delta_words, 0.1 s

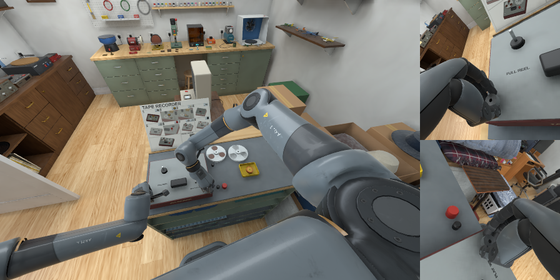R -17 667 288, 0 100 1, 71 0 -71, 16, tips 17 29 123, 25 61 124, 6 61 124, -14 43 56. L -279 667 234, 0 100 0, 59 0 -81, 17, tips 17 -29 124, 25 -63 125, 6 -61 125, -13 -56 121. Base. Head -19 49. Camera 755, 0 75 66, 100 0 0

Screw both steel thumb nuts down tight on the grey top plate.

R right 1 down 1 cw 8 close 15t502520493i499489496m500492496r500500500 L down 1 away 1 cw 9 close 15t502486496i499510497m500506498r500500500 B500500500
